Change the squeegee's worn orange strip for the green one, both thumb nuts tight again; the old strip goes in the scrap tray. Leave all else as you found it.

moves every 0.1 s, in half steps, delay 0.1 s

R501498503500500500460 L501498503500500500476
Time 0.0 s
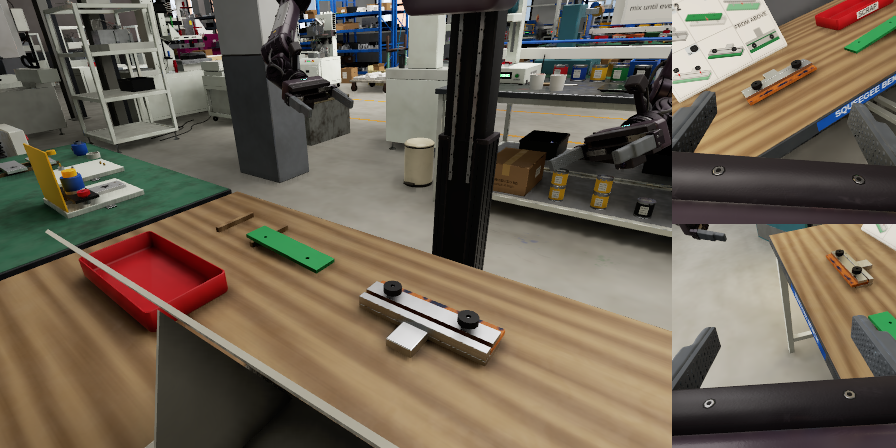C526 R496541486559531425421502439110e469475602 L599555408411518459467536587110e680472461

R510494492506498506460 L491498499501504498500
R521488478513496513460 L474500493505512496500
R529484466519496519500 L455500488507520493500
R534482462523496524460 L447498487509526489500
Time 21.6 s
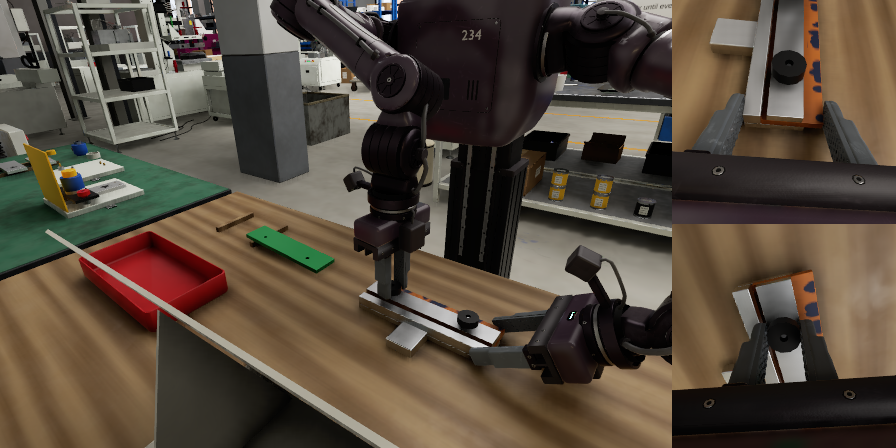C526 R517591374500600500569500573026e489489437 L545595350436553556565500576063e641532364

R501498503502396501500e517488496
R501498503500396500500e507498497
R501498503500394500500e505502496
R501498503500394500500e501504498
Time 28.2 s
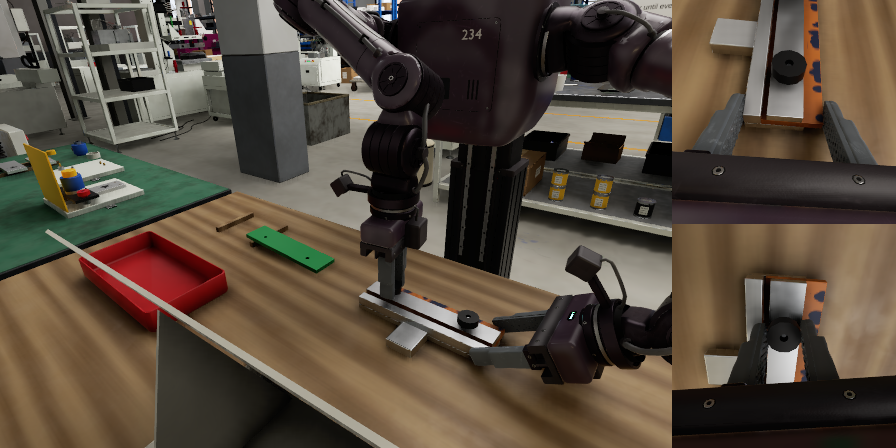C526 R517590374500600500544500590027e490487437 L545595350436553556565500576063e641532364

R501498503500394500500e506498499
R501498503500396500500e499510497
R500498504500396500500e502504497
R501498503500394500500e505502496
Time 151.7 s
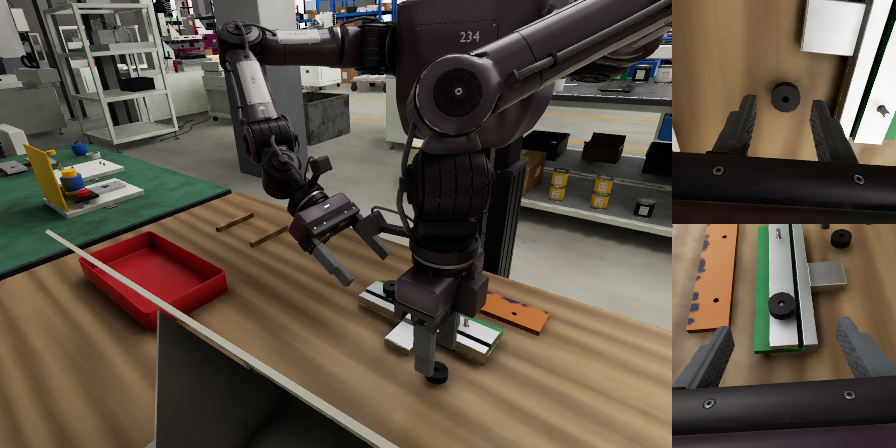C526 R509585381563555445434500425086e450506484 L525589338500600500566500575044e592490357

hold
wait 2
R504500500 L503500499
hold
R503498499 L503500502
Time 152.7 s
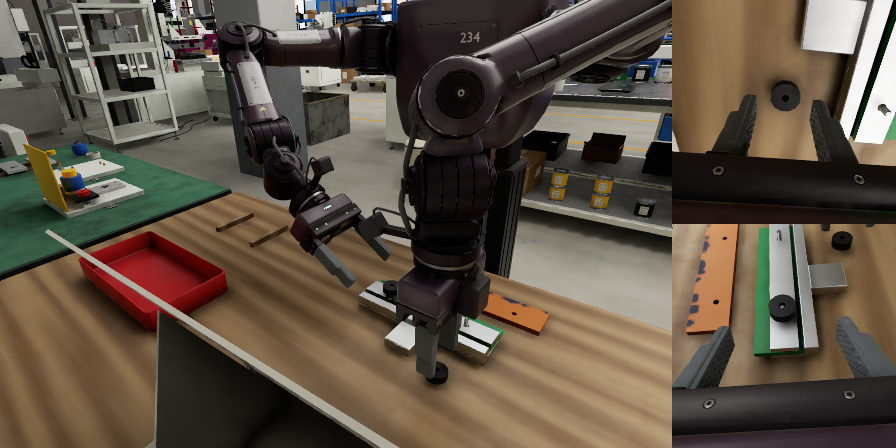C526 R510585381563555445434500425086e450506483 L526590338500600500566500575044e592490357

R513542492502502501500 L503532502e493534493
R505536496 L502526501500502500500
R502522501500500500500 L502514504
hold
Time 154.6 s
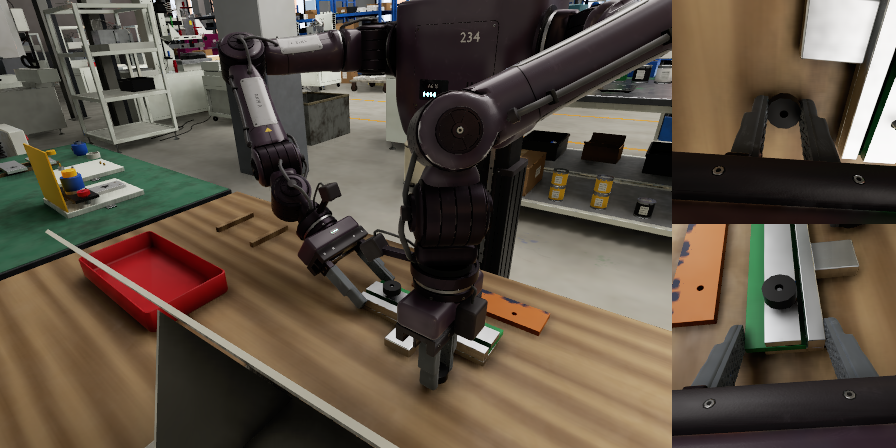C526 R512594379563555445434500425064e451511478 L526596338500600500566500575025e592496356

R501498503 L516442520
L530442538
L543448554
L551458564
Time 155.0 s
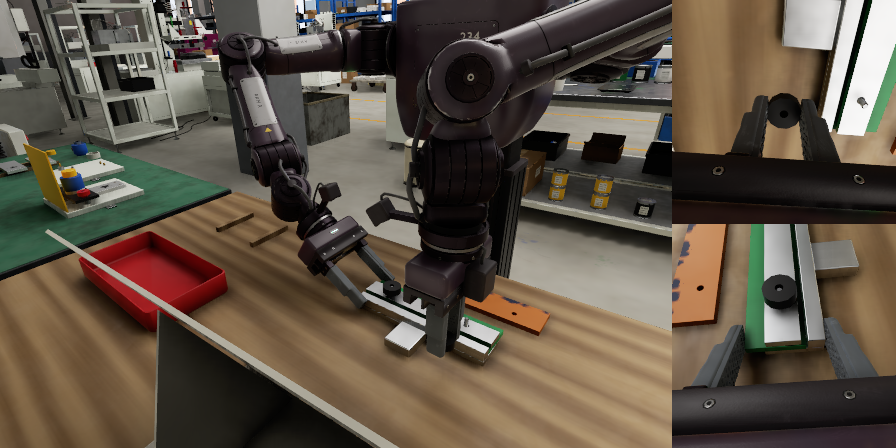C526 R512594379563555445434500425064e451511478 L529585342500600500566500575025e598490356

L547468559
L537478546501492498500
L520488525501456498500e513496501
L505496508500416500500e499494502
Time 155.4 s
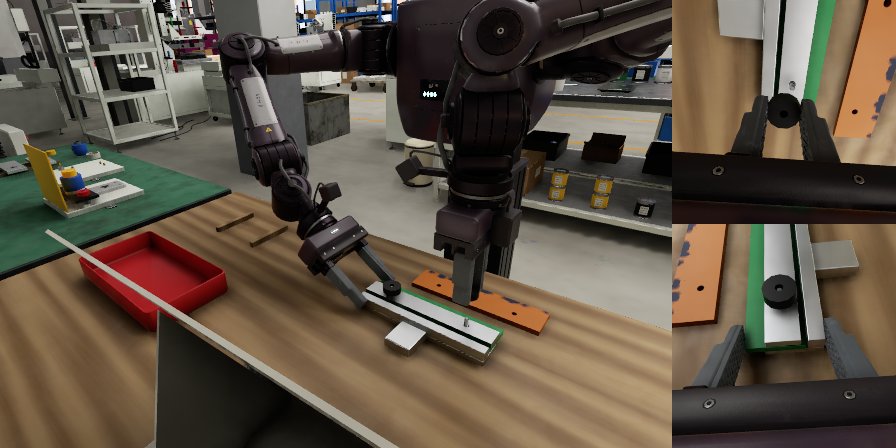C526 R512594379563555445434500425064e451512478 L539578354500600500565500576025e610487357

L501500503500400500500e494496501
L501500503500398500500
L501498503500396500500e497506498
L502498501500396500500e492494502
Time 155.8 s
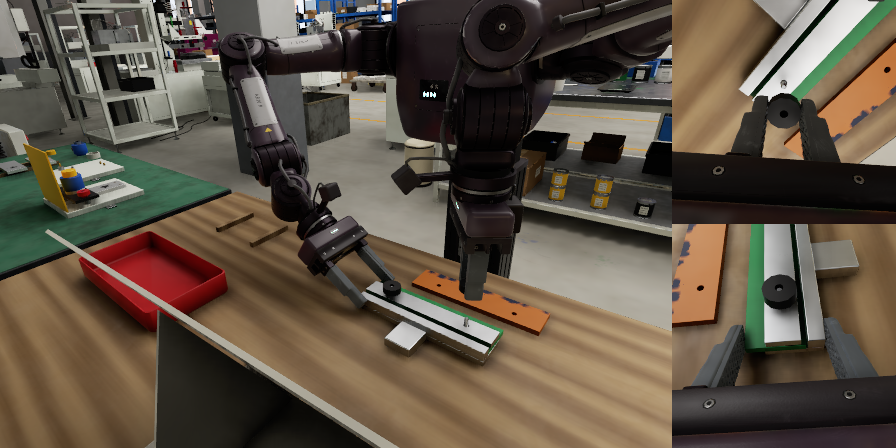C526 R512594379563555445434500425064e451512478 L539577355500600500500500600025e611487357

L501498503500398500500
L501498503500396500500e497506498
L503500502500396500500e494496501
L501498503498398499500
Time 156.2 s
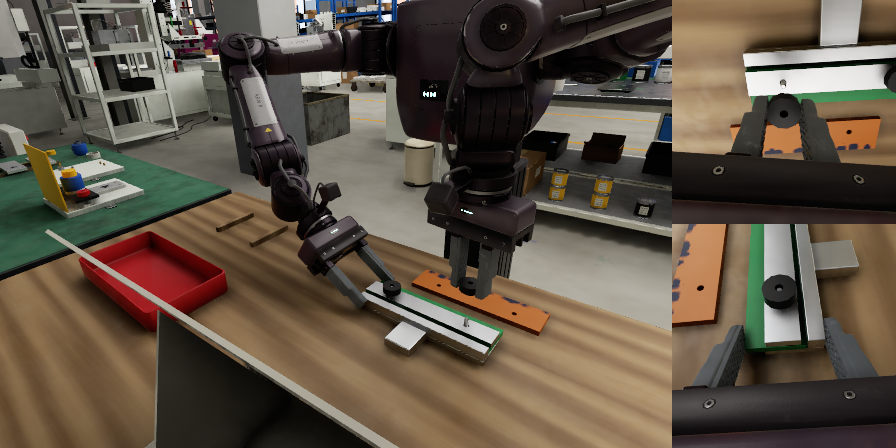C526 R512594379563555445434500425064e451512478 L540577355500600500428500569025e611487357

L501498503498396499500e494504498
L501500503500396500500e494498501
L501498503500396500500e494496501
L501498503500396500500
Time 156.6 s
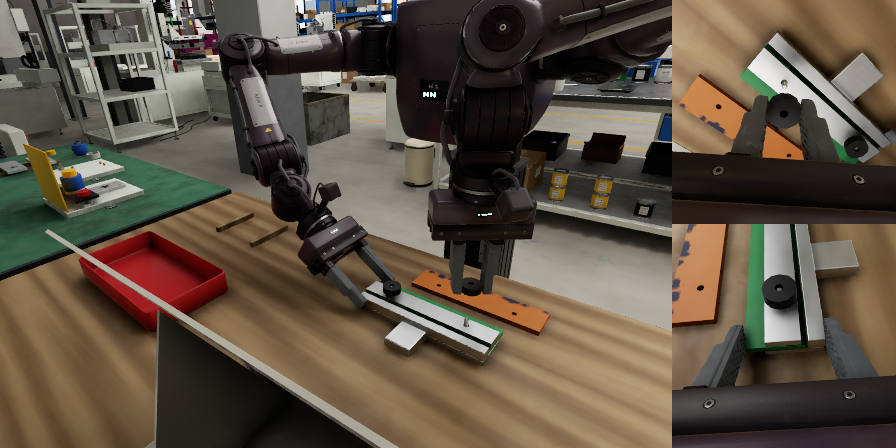C526 R512594379563555445434500425064e451512478 L540578355500600500400500498025e611486357

L502498501500396500500e497506498
L502498501500396500500e492494502
L501498503500398500500
L501498503500398500500e495508497
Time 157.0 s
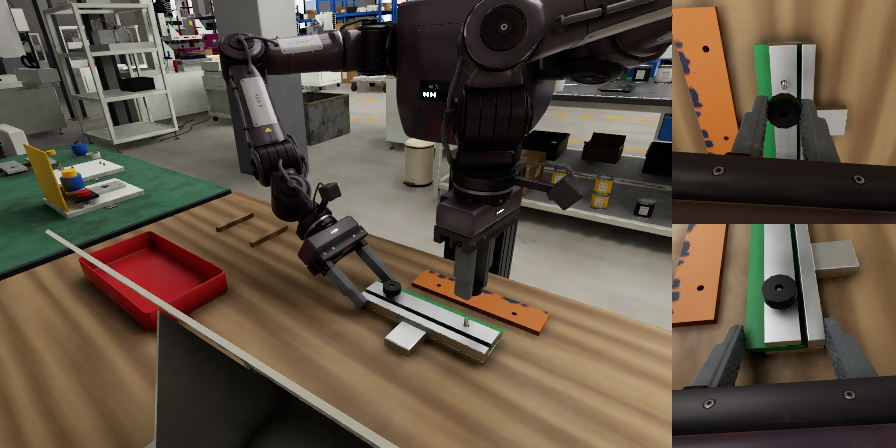C526 R512594379563555445434500425064e451512478 L540577355500600500432500426025e611486357

L502500501500396500500e492494502
L502498501500396500500
L501498503500396500500e494506498
L501500503500396500500e492496502
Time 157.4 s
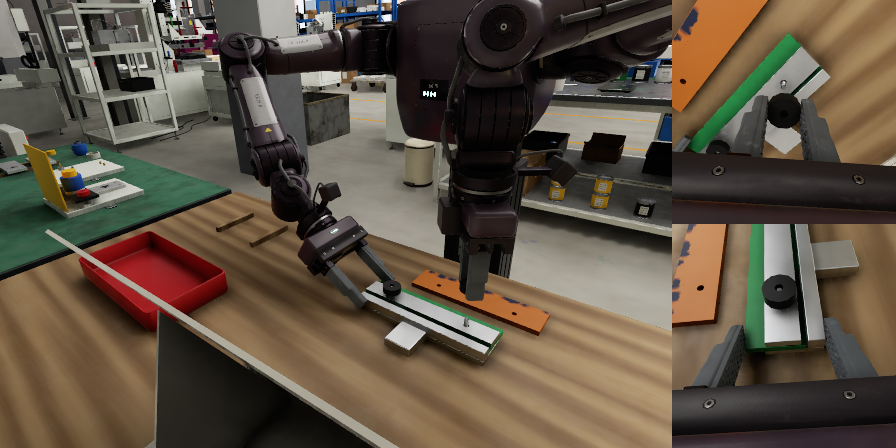C526 R512594379563555445434500425064e451511478 L540577355500600500505500400025e611487357

L501498503500398500500e492494502
L501496503500404500500
L502498501500440500500
L502500501500480500500
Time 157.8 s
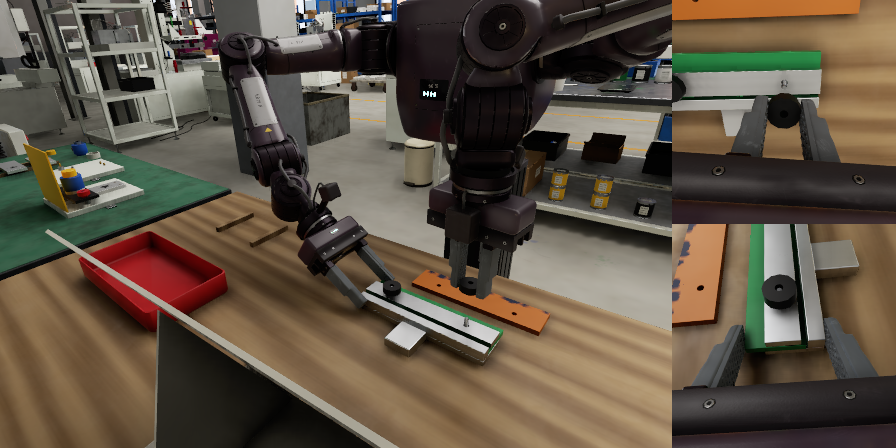C526 R512594379563555445434500425064e451511478 L539577355500600500567500426025e611487357

hold
L501498503500500500500
hold
hold
hold
R501498503 L501498503
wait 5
L501518503
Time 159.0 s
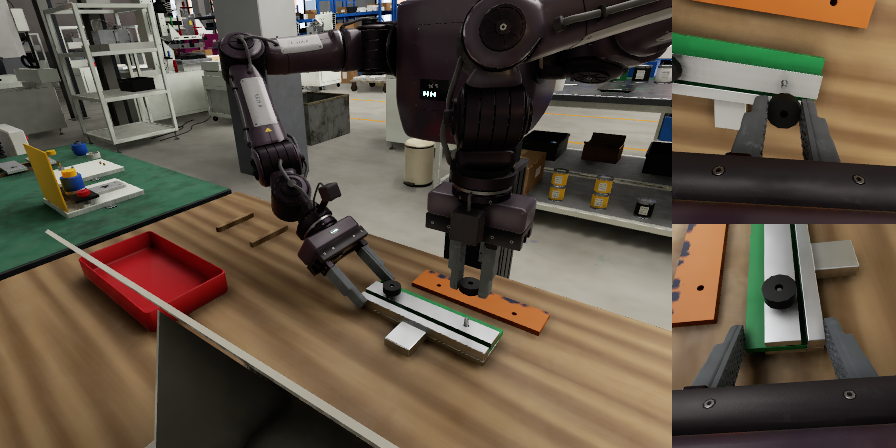C526 R512594379563555445434500425064e451511478 L539577355500600500579500439025e611487356

L501538503
L501544503e486514496
L500536500
L502526501
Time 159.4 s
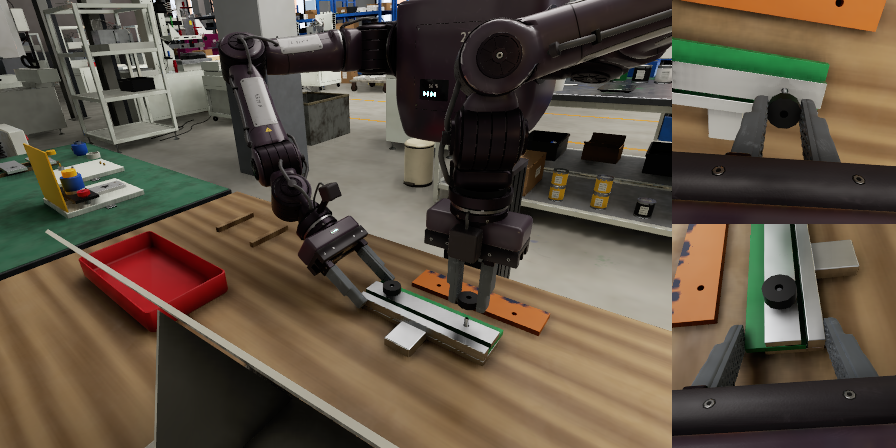C526 R512594379563555445434500425064e451511478 L539584355500600500579500439025e609490356

L502516504
L501512503
L501510503
L501506503
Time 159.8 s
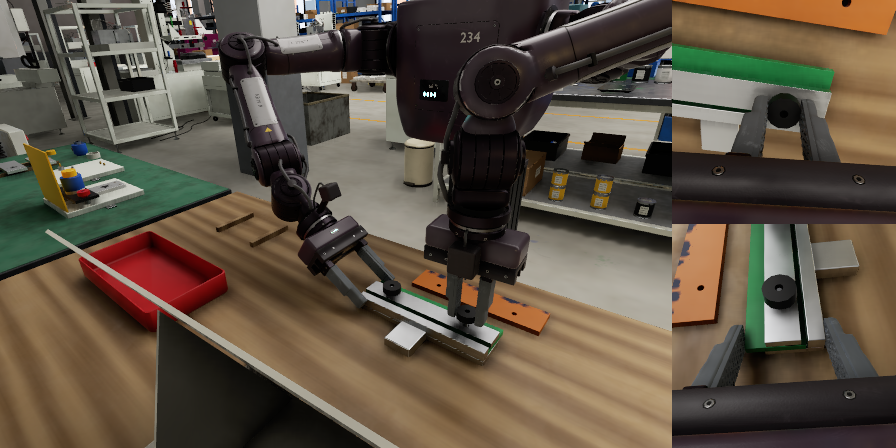C526 R512594379563555445434500425064e451512478 L539589355500600500579500439025e608492355

hold
hold
L501500503500544500500
L501500503500590500500e488486504
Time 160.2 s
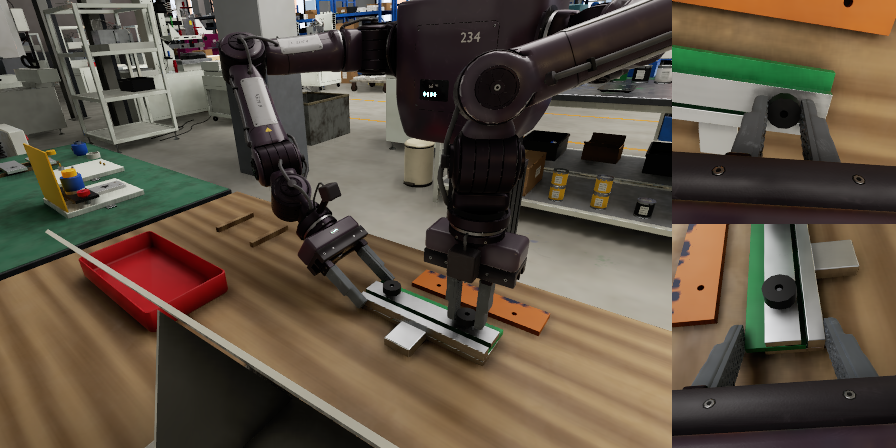C526 R512594379563555445434500425064e451512478 L539590355500600500576500435025e608492355

L501500503500606500500
L501500503500608500500
L501500503500608500500e493498500
L501500503500606500500
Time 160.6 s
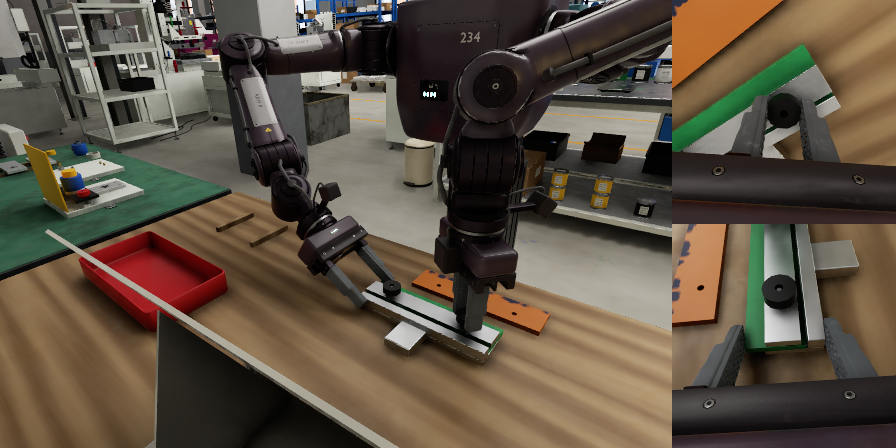C526 R512594379563555445434500425064e451512478 L539590355500600500506500400025e607489356

L501500503500606500500e496502500
L501500503500608500500
L501500503500608500500
L501500503500606500500e499508497
